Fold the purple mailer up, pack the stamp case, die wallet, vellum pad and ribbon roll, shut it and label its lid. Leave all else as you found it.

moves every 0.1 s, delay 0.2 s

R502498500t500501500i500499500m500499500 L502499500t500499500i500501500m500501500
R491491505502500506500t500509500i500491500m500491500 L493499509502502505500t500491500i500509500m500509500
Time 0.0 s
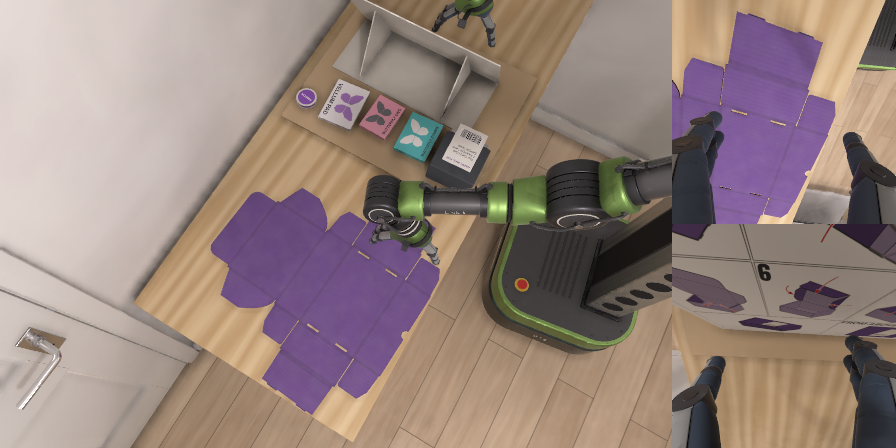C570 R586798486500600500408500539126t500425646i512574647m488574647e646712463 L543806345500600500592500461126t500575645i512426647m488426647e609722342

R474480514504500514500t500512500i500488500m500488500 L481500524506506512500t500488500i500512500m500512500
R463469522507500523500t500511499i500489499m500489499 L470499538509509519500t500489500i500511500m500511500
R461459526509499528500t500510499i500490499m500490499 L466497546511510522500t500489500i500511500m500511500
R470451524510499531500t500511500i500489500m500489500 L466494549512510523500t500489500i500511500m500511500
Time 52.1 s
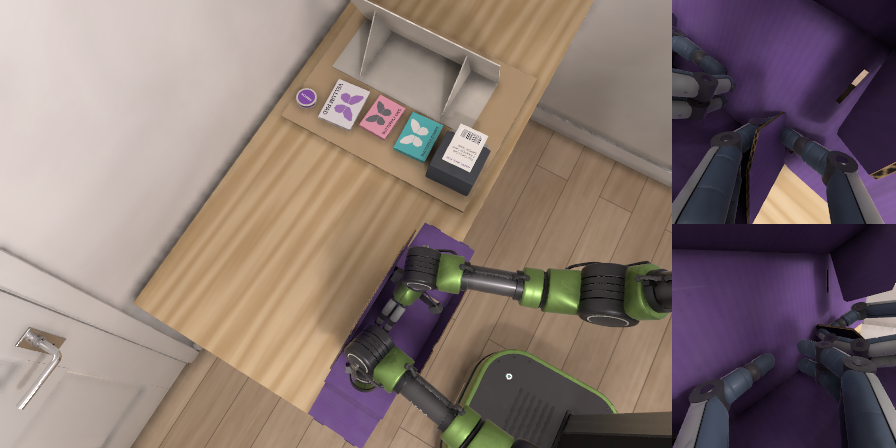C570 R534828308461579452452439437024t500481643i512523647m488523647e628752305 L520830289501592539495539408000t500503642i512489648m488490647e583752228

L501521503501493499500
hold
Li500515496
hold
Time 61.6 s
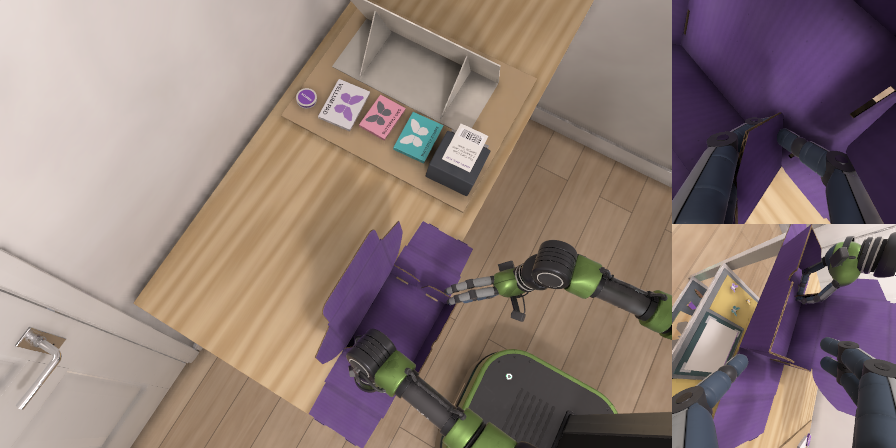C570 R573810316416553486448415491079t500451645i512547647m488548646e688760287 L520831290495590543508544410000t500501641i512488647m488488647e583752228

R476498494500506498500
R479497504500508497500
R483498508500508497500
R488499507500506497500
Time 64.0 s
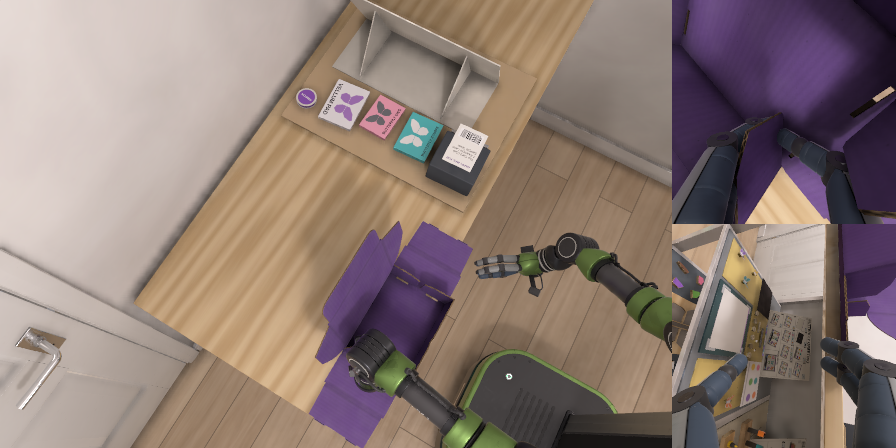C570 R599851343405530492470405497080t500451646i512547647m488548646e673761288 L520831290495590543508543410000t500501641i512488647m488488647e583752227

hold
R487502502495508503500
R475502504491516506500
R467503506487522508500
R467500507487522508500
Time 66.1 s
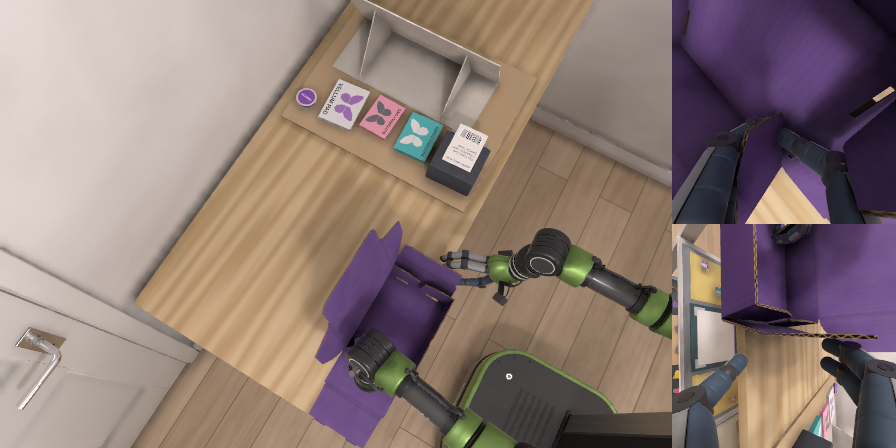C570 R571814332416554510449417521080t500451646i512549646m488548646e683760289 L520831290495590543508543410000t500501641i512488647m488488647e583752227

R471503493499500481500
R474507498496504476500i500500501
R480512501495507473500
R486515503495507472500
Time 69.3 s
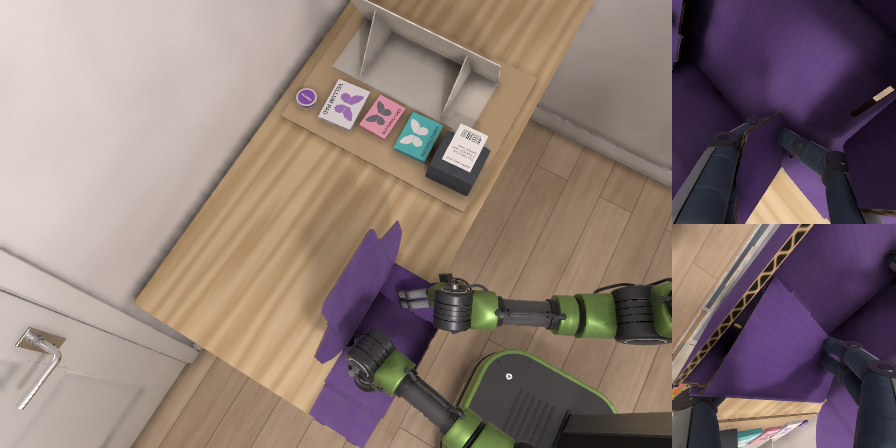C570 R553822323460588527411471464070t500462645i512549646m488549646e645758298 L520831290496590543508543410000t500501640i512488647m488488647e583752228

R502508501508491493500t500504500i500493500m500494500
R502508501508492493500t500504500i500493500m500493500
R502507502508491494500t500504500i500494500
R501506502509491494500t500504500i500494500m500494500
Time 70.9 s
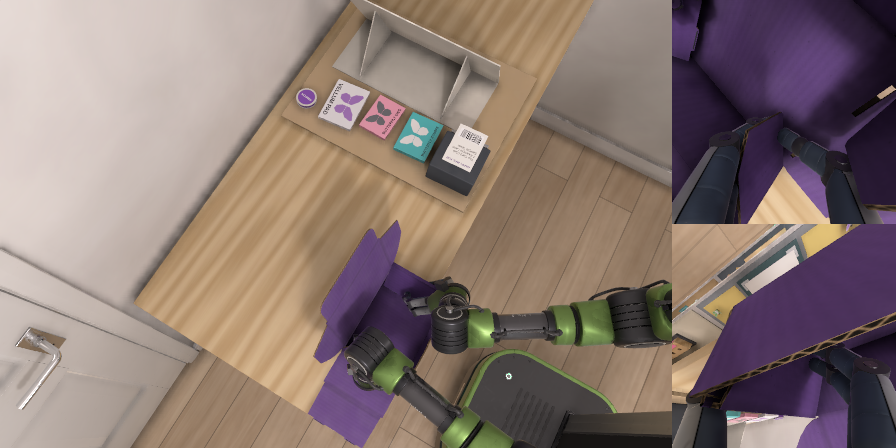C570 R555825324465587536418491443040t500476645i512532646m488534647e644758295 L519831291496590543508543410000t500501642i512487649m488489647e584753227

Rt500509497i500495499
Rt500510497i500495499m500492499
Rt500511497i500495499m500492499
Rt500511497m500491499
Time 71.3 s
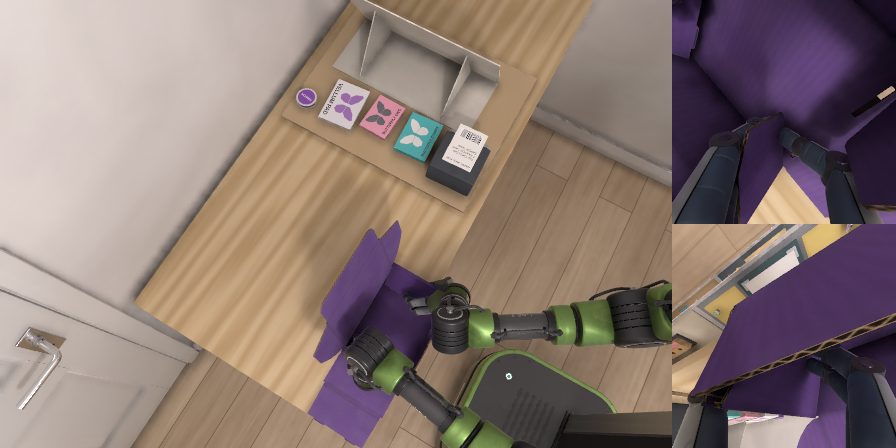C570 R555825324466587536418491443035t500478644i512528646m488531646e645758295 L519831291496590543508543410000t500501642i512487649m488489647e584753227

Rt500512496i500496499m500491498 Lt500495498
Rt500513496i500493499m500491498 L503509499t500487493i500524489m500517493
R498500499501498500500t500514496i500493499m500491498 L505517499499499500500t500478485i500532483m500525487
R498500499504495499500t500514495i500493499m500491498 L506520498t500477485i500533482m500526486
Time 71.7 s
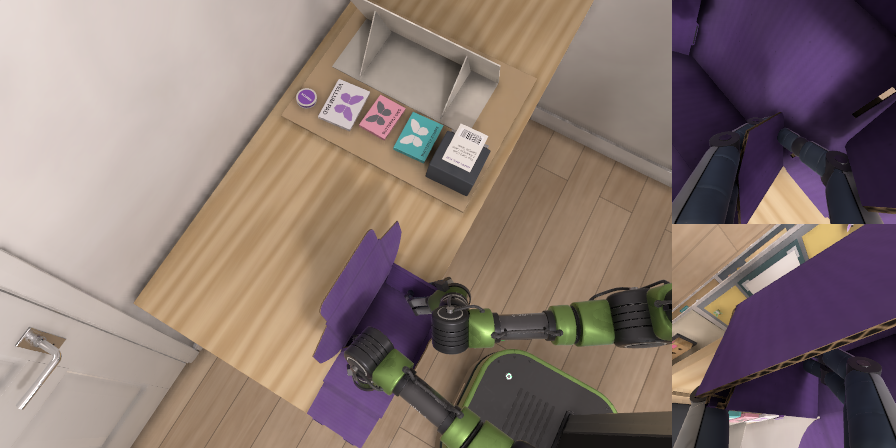C570 R555826324466587536418491443028t500480644i512523645m488527646e645758295 L519831290496590543508543410000t500501641i512488649m488489647e583753227

R498500499507491498500t500515495m500491498 Li500532483m500527486
R498501500509489497500t500516494i500495499m500491498 Lt500478486
R498502501509487497500t500517494i500495499m500491498
R498501502505486499500t500517493i500494498m500492498
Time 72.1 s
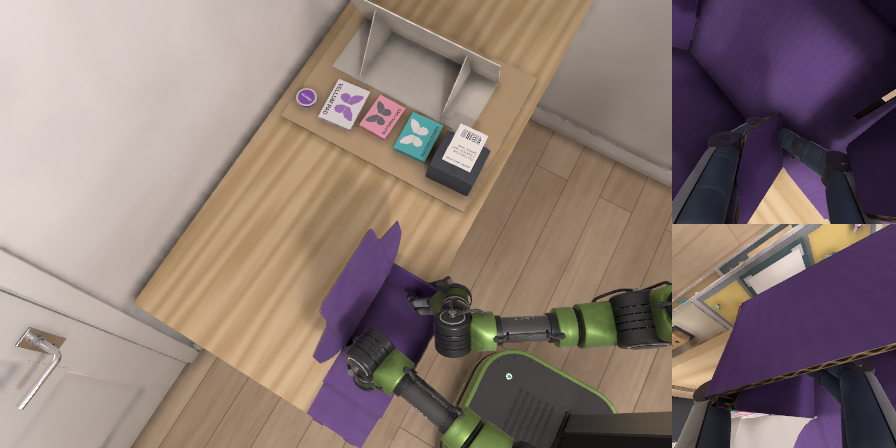C570 R556826324465585538422496438020t500483644i512518644m488522645e645758295 L519831291495590543509544410000t500500640i512488648m488489647e583752228

R498501503499485501500t500517493i500493498m500492498
R498500504492484504500t500517493i500492498m500492498
R498499506486483507500t500516493i500491497m500491497 L506519498
R498498506485485507500t500516493i500489496m500490497
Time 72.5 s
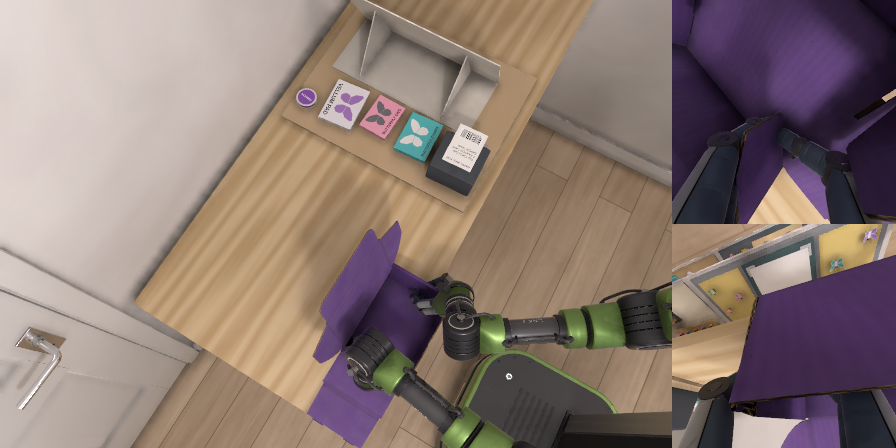C570 R557826325460584536433499426011t500488643i512516644m488518645e649759295 L519831291495590543509544410000t500500640i512487648m488489647e583752228

R497498506487487506500t500516493i500487495m500489496
R497497504491491505500i500485494m500487496
Rt500515493i500483493m500486495
Rt500515493i500482493m500485495
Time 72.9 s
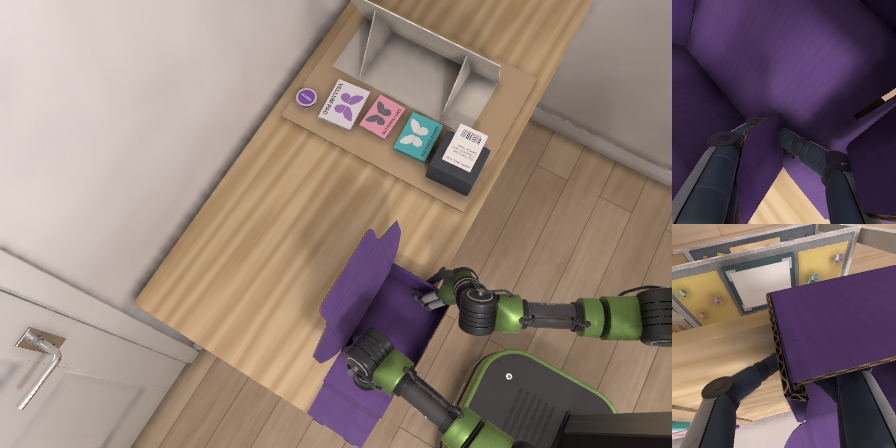C570 R557826327450585515446483417009t500492642i512517645m488518645e659761297 L519831291495590543509544410000t500500640i512487648m488489647e583752228

Rt500517492i500482492m500484494
hold
Rt500519491i500481491m500484493
Rt500519490i500481491m500483493
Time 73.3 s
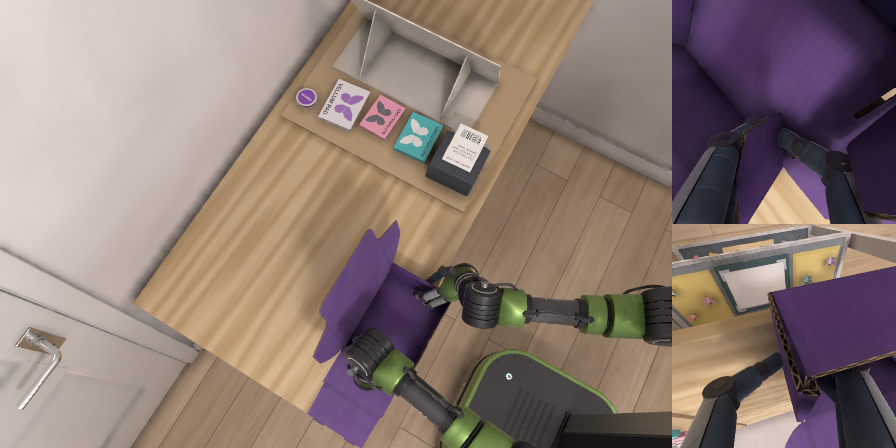C570 R557826327448585511449479417006t500492642i512515645m488517645e661761297 L519831291495590543509544410000t500500640i512487648m488489647e583752228

hold
Rt500520489i500480490m500482492
hold
Rt500521489i500480490m500481492
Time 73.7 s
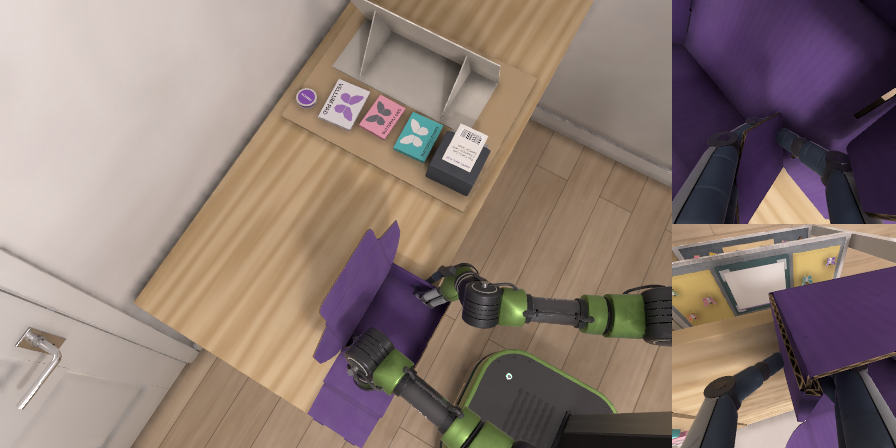C570 R557826327448585511449480417004t500493642i512513645m488516645e661761297 L519831291495590543509544411000t500500640i512487648m488489647e583752228

Rt500522488i500480490 L506519497498501499500
Rt500523487i500479489m500481491
hold
R497498499502500499500 L506516498
R496498498509500495500 L506506498
R496498498513500492500 L505498497498504499500
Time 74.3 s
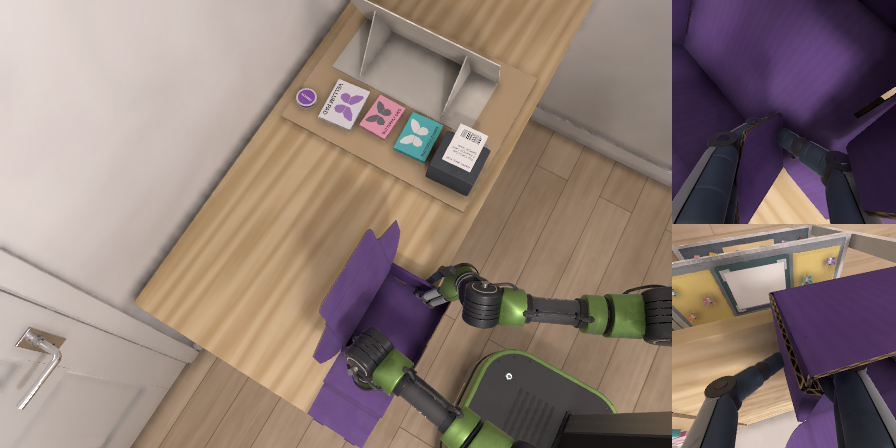C570 R557826327448585511449480417003t500493642i512512644m488515645e661761297 L519831291495590543508544410000t500500640i512487648m488489647e583752228

R496498498511500493500 L503495494497514499500
L499494492496524500500
L497493491496531501500
L495494491496534501500
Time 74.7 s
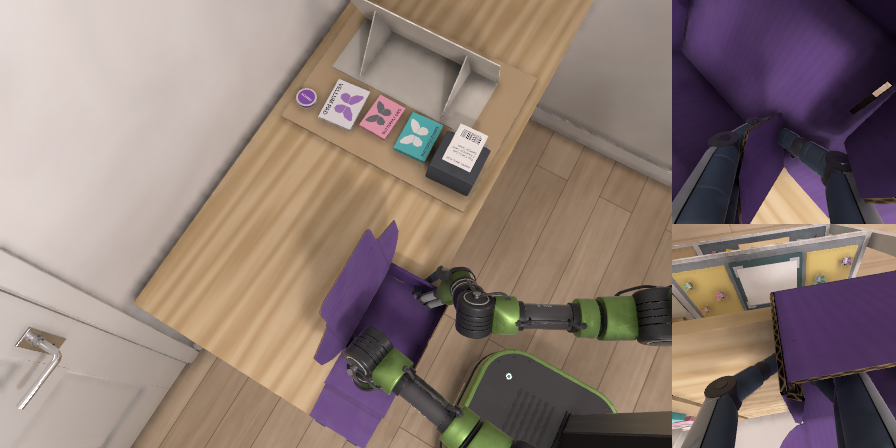C570 R556826327454587521448492415003t500493642i512512644m488514644e657761297 L519831290498591542505542409000t500501641i512488648m488490647e583753227

R500499498 L495496490498536501500
L495497490499533501500
L497499493499522501500
L499499496t500477485m500524487
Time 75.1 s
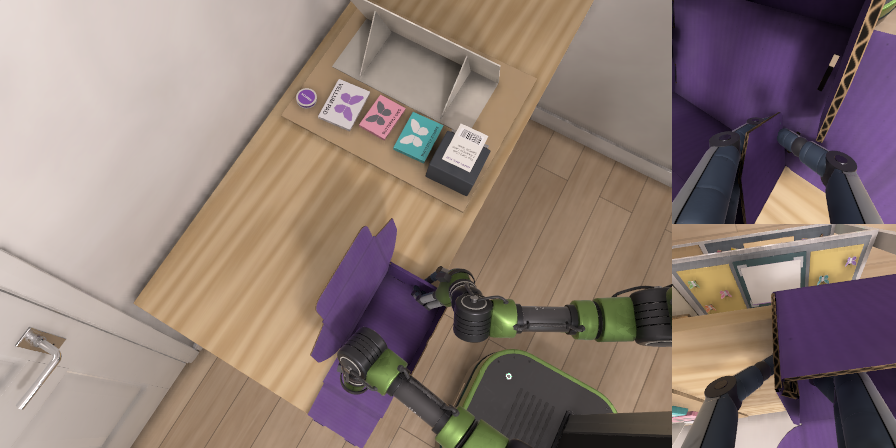C570 R556826327455587522447494415003t500493643i512512644m488513644e657761296 L518829286512592536471538412000t500501641i512488649m488491647e581752228

hold
L501499500500502500500
Ri500478489m500483493
hold
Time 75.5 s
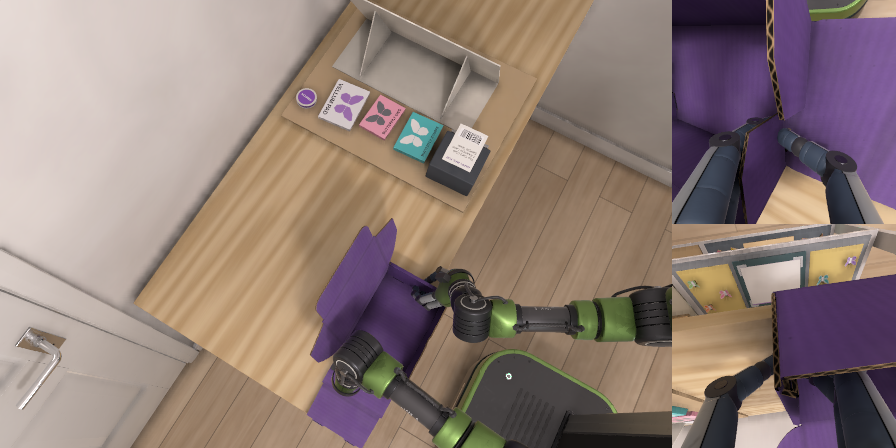C570 R556826327455587522447494415003t500493643i512512644m488513644e657761296 L517829284518593533455537419000t500501641i512488649m488491647e581751227

Rt500522488i500479489 Lt500479486i500530485m500522488
Rt500518491i500482491m500487495 Lt500490495i500514495m500510496
Rt500515493i500484492m500490496 Lt500501500i500499500m500499500
Rt500513494i500486493m500492497 Lt500502500i500499500m500498500
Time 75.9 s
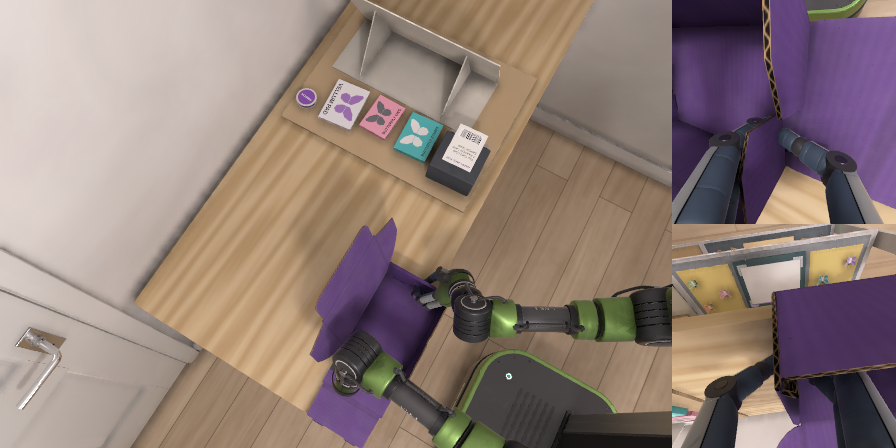C570 R556826327455587522447494415003t500493643i512512644m488513644e657761296 L517829284519593532455537419000t500501641i512487649m488491647e581751228

Rt500512495i500487494m500493497 Lt500502500i500498500m500497500
Rt500511496i500488495m500494498 Lt500503500i500497499m500497500
Rt500510496i500489495 Lt500512502i500492498m500492500
Rm500494498 Lt500516503i500495498
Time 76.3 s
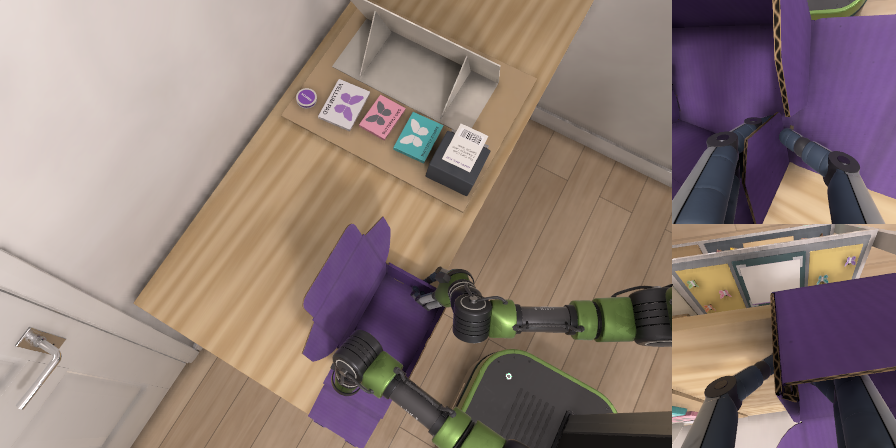C570 R555826327455587522447494415004t500492643i512512644m488514645e656761296 L517829284519593532454537419001t500504642i512484650m488488647e581751228

Rt500511496i500488495m500493498 Lt500512502i500498498m500495499
Lt500506501i500501499
Rt500510496i500488494 Lt500504502
Lt500504502i500501500
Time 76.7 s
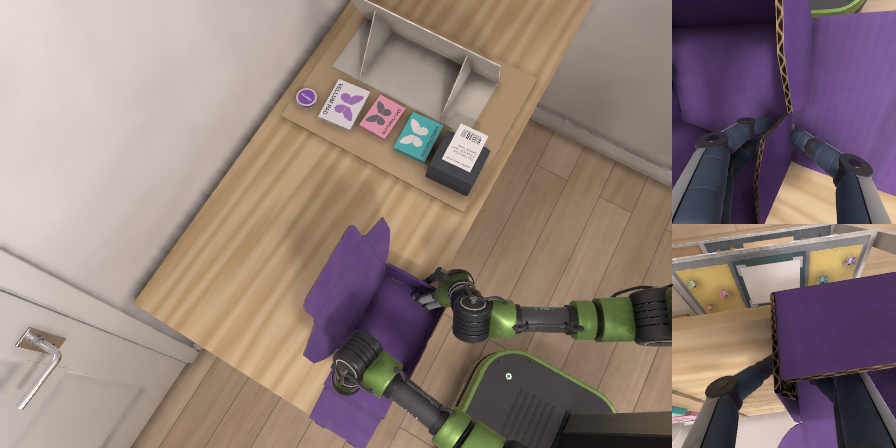C570 R555826327455587522447494415004t500492644i512513645m488515645e656761296 L517828285519593532454537419019t500517644i512479647m488481647e581751228

Lt500505502
L501493499501500500500t500505502
L501484499502500499500t500506502
L501473499503500498500
L500467500504500498500t500499500
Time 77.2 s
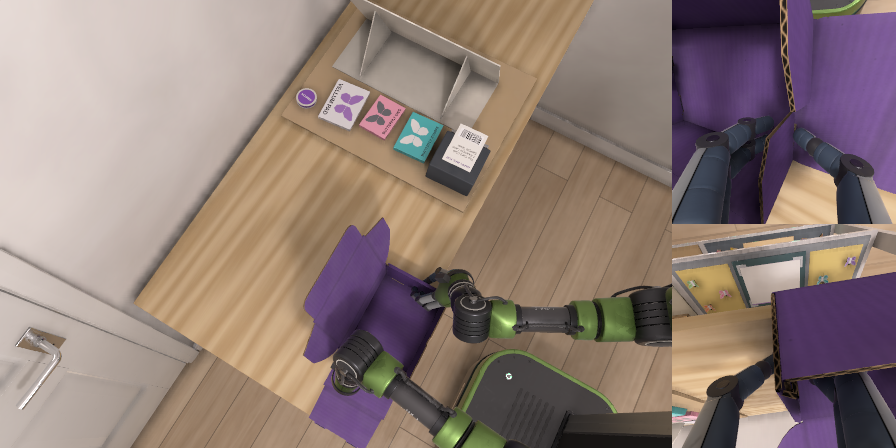C570 R555826327455587522447494415004t500493644i512513645m488515646e656761296 L517827284519593533454538419023t500520646i512481647m488481646e581751227

Rt500509496 L501462500506500497500t500498499
L502459501508500496500
L508461511511502495500
L516466527513505496500t500499500
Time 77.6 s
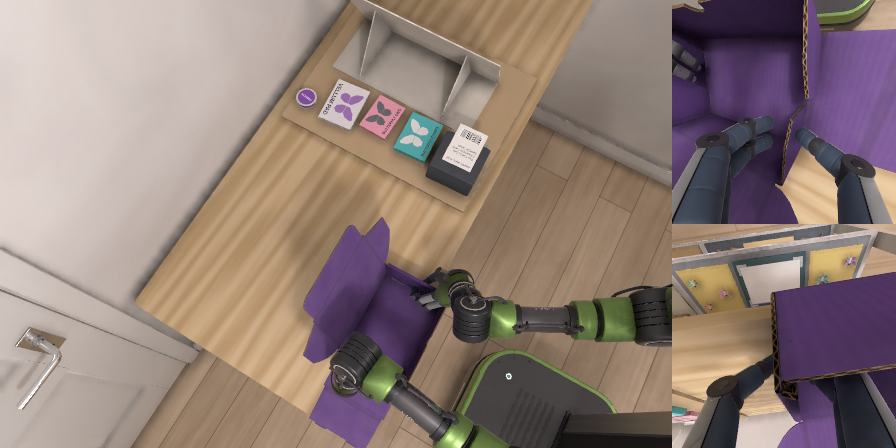C570 R555826327455587522447494415004t500492644i512513645m488515646e656761296 L517816285521590538456543422023t500521646i512481647m488481646e582753225

L525473542514507498500
L530478551514508499500
L531485553512508500500
L530493552509507501500
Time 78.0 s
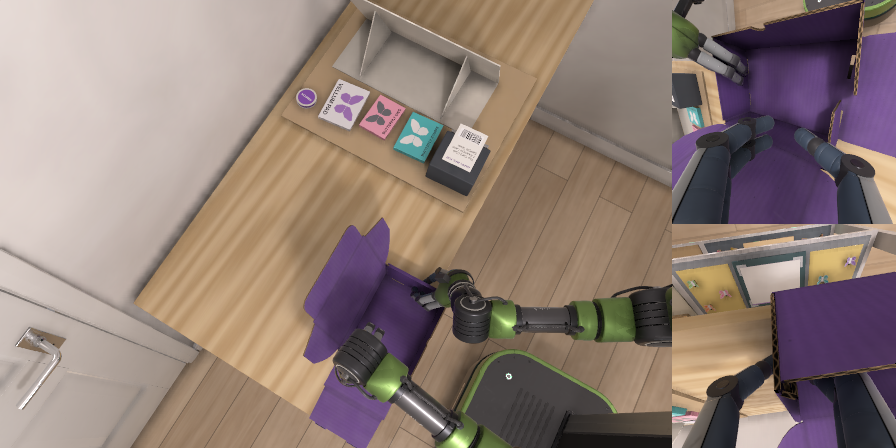C570 R555826327455587522447495415004t500492644i512513644m488515646e656761296 L523805294527583549453556431022t500520646i512481647m488481646e583753225

L529498551507505501500
L529501551506504501500
L529501550506504502500
L529502549505505502500
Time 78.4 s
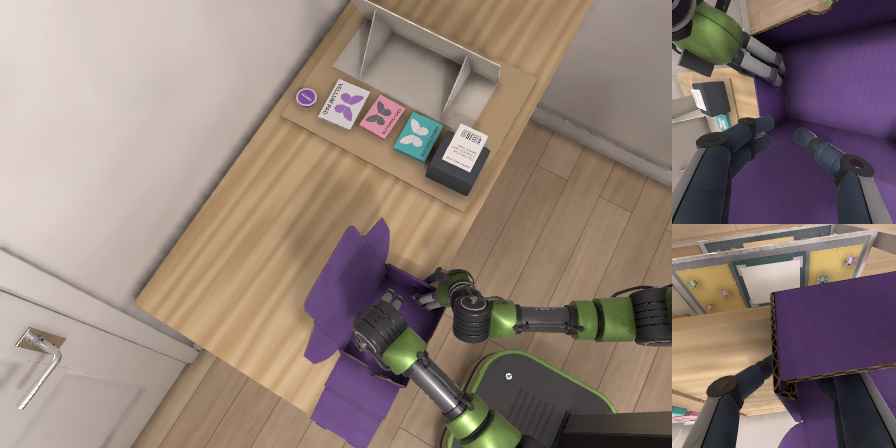C570 R555826327455587522447495415004t500492644i512513644m488515646e656761296 L532802313530578555448562441022t500520646i512481647m488481646e585752230

L526504544504504502500
L522508537503503501500
L516511526
L510514515502501500500
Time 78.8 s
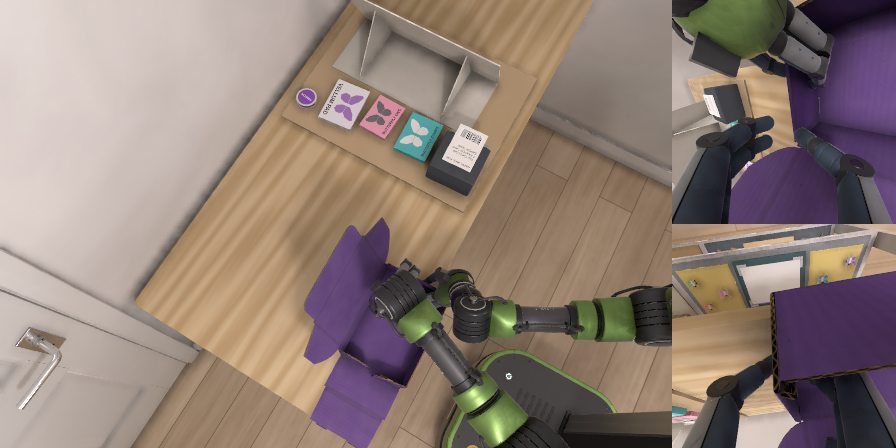C570 R555826327455587522447494415004t500492644i512513644m488515646e656761296 L542804329531575558444564447022t500520646i512481647m488481646e586750237

L505514506
L502515500
R501500499 L500515498
R501502499 L500517496t500504501
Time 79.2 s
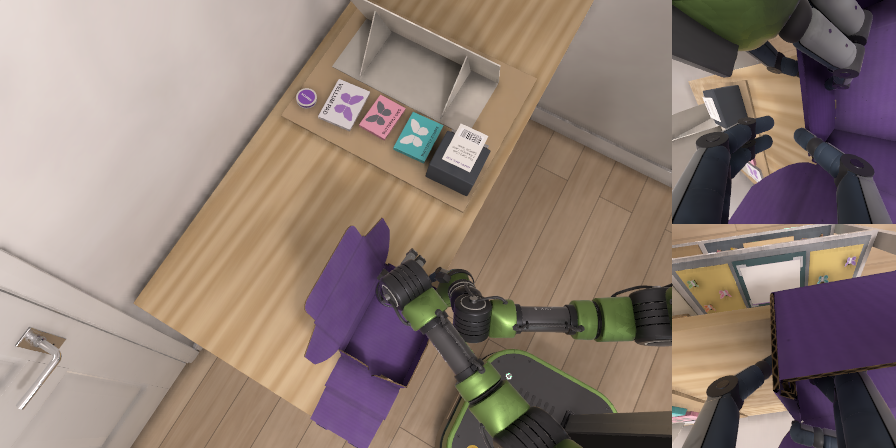C570 R555826327455587522447494415004t500492644i512513644m488515646e656761296 L545808335532574559443565449020t500518645i512481647m488481646e586748240

R501503500 L500519495t500508502
R501504500 L501522495t500512504
R501505500 L502521496t500517506
Lt500523508
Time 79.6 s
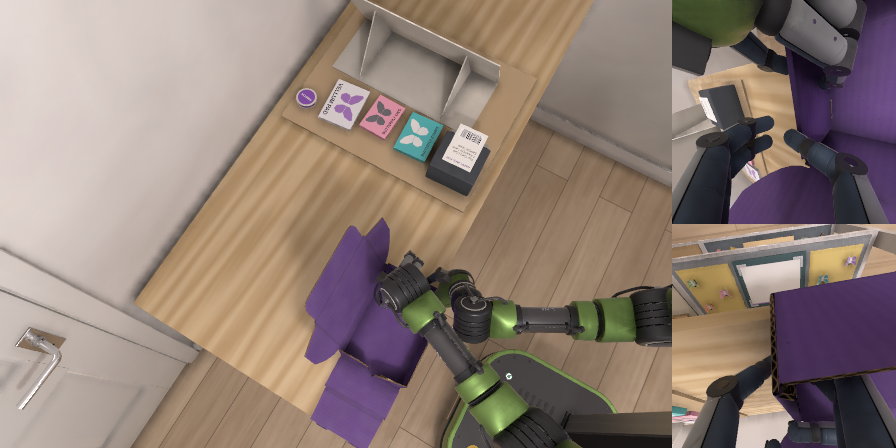C570 R556826327455586522447495415004t500492644i512513644m488515646e656761296 L544811335531574560442565450009t500507640i512481647m488481646e586748241

Lt500529510
Lt500533511
R501501499 L505507498t500537511
R501499499 L506497500t500541511
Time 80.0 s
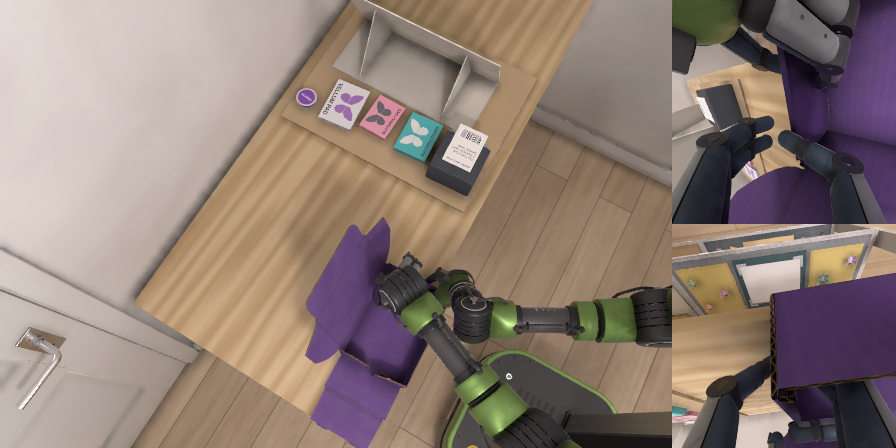C570 R556826327455586522447494415004t500492644i512513644m488515646e656761296 L543812334531574560442565450005t500503638i512481647m488481646e585748241

R501498500 L506488501t500544510
R501498500 L505483500t500541508
L500481496t500536504
L497480491
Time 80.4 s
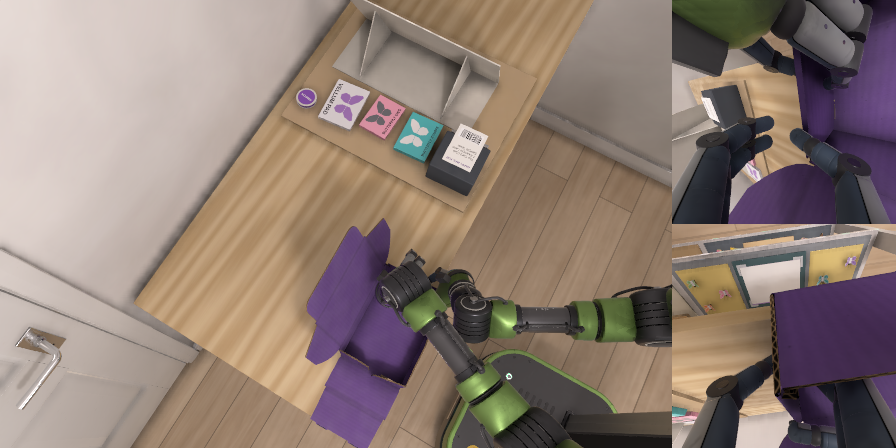C570 R556826327455586522448494415004t500493644i512513644m488515646e656761296 L545808335532574559443565450021t500519645i512481647m488481646e586748241

L496485490t500519500
Lt500496500
L500494497t500477498
Lt500475497
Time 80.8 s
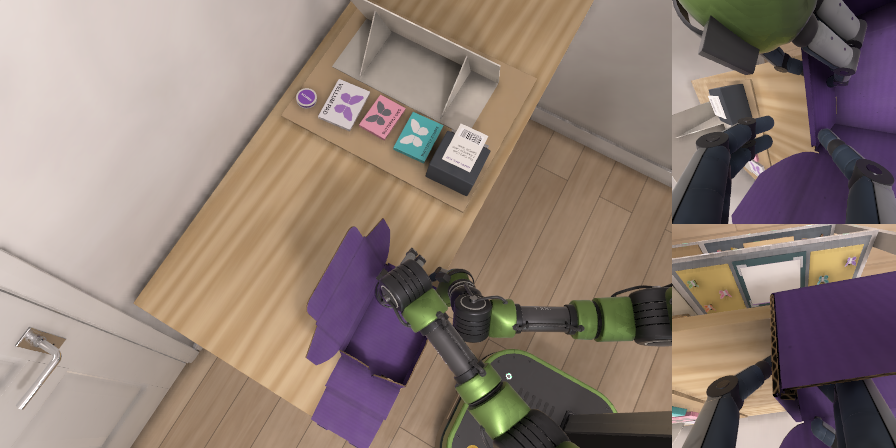C570 R555826327455587522448494415004t500493644i512513644m488515646e656761296 L544803334532574559443565449050t500548648i512481647m488481646e586749239

Lt500483497
hold
hold
hold
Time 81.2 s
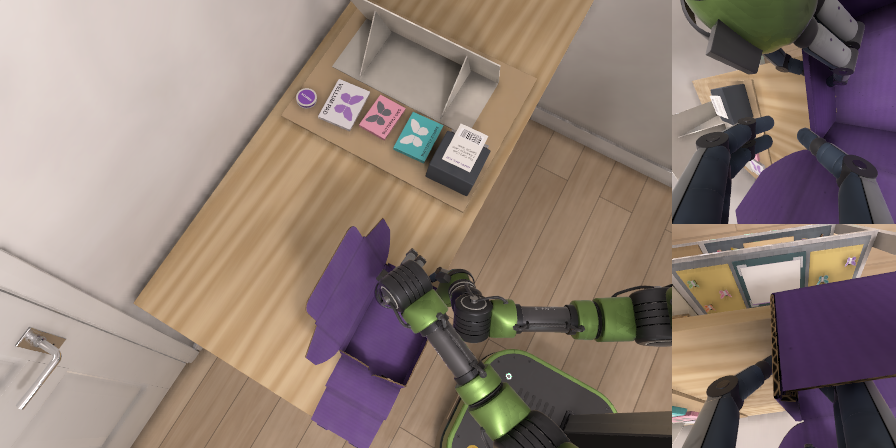C570 R556826327455587522448494415004t500493644i512513644m488515646e657761296 L544802333532574559443565449024t500522646i512481647m488481646e586749239

L501499499
R500499498 L501498498
hold
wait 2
Rt500507497i500488495m500493497 L488493479500497498500t500502500i500498500m500498500
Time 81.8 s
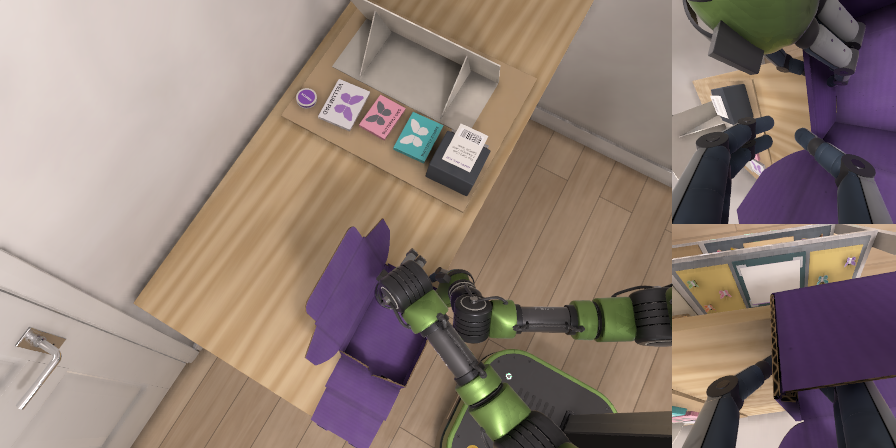C570 R555826327455587522448494415004t500493644i512513644m488515646e656761296 L544802333532574559443565449023t500521645i512481647m488481646e587749239

Rt500503499i500494498m500497499 L476487458500494496500t500510500i500490500m500490500
Rt500499500i500501500m500501500 L467484440500492495500t500518500i500482500m500482500
R501498499t500499500i500502500m500502500 L468484434501490495500t500524500i500476500m500476500
R501490499t500498500i500503500m500503500 L476491430502486494500t500519500i500480500m500480500
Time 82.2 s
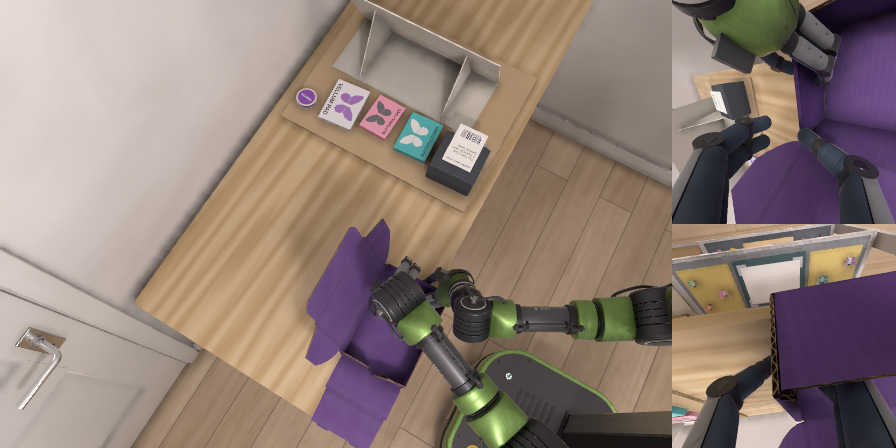C570 R555826327455587522448494415005t500492644i512514645m488516646e656761296 L539799325531573560447566447034t500526646i512475647m488475647e586750236

R501481500t500497500i500504500m500504500 L486499427504482494500
R501472500501500501500t500487500i500509500m500508500 L495506425505479494500
R501467500501500502500t500487501i500507501m500505500 L499508424505477494500
R502462499503500504500i500504502m500502501 L501509424505476494500t500501500
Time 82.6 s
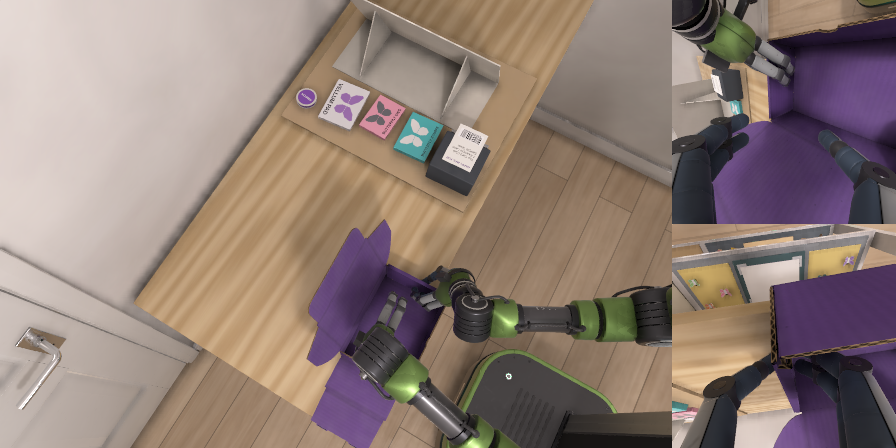C570 R555822327455587522448494415013t500488644i512518645m488520646e657761296 L531797301525569567461571441077t500548646i512453647m488453647e589756222

R501460498502501506500 L501510424506476495500
R499468496495508507500 L501511425506476495500
R497479494485515507500t500499500i500499500 L500511425506476495500
R495487493477520507500 L500510425505476494500
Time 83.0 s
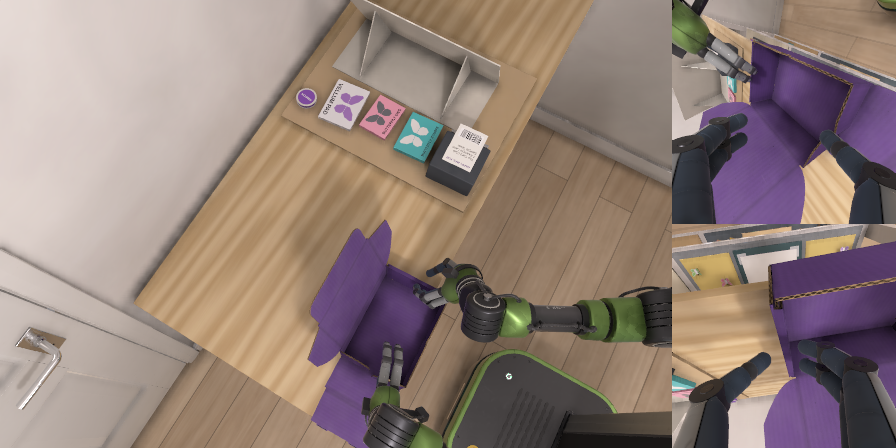C570 R555809326451584524447494415029t500477645i512524647m488523647e660761296 L530800275509563577483577439079t500549646i512452647m488452647e603761207

R494490492474522507500 L500510430505477495500
R494491492473523507500 L501507451503484496500
R495491491473523507500 L502503475
R495491491473522507500 L502500492
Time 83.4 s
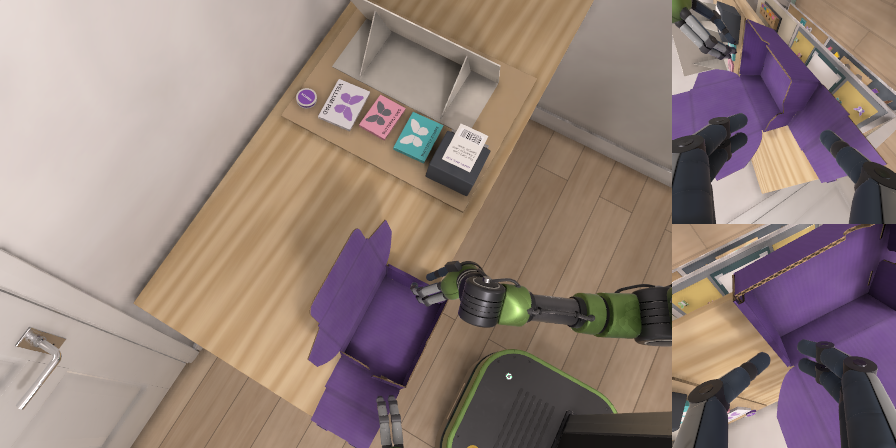C570 R554805323448584514431469434030t500476645i512523647m488523647e657761297 L530803250491558581505582442079t500549646i512452647m488452647e617762200

R495492491473521507500
R491493489473519507500
R486495487474513507500
R476503485480498506500
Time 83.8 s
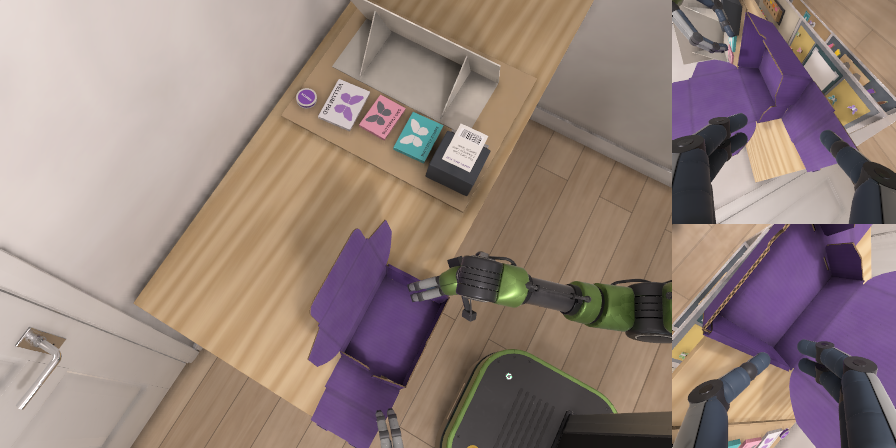C570 R551802320444583502422447467030t500476645i512523647m488523647e653760299 L530804247488557581509582443079t500549646i512452647m488452647e620761200

R470509484488483505500
R476509488495482503500
R487505494 L500500500
R497501498500496501500
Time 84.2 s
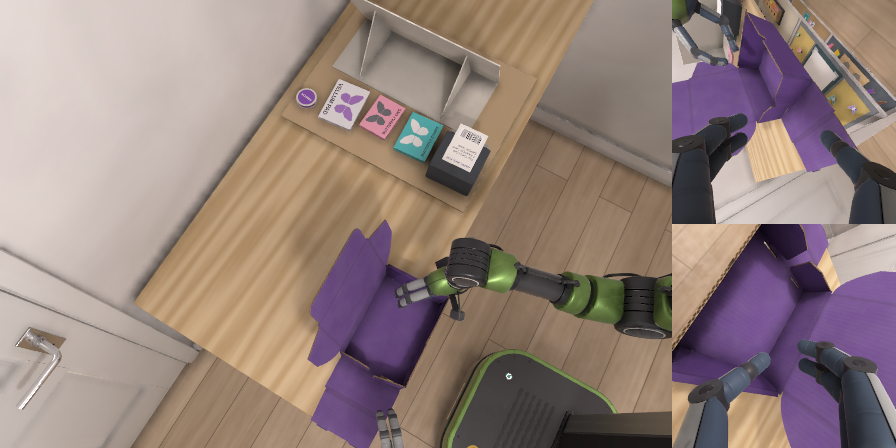C570 R543803314439577482426437477030t500476645i512523647m488523647e649759301 L530804247488558581509582443079t500549646i512452647m488452647e620762200

R501500499
hold
hold
hold
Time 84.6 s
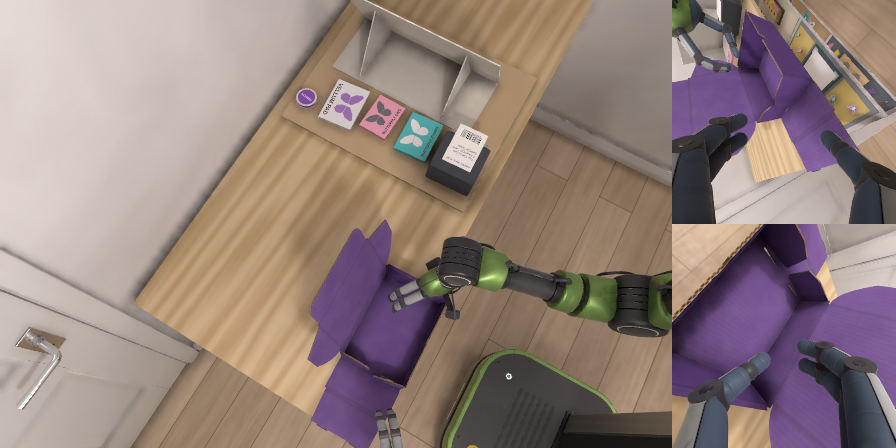C570 R541804313440577478428436473030t500476645i512523647m488523647e646758302 L530804247488558581509582443079t500549646i512452647m488452647e620762200

R493517501501492497500 L505519491503497501500
R484534502503485494500 L510539482506495502500
R478546503505480491500 L514555474507494502500
R478548503505480491500 L514559472507493502500
